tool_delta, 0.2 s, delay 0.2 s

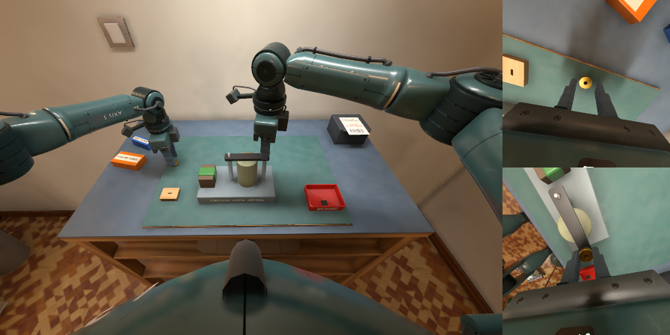R 37 330 375, 0 100 0, 18 0 98, 23. L -270 449 473, 0 100 0, -12 0 99, 35. Base. Head -1 46. Camera 495, 0 72 69, 100 0 0

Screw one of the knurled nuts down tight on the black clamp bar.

R500500501500500469515 L500500500 B500500500
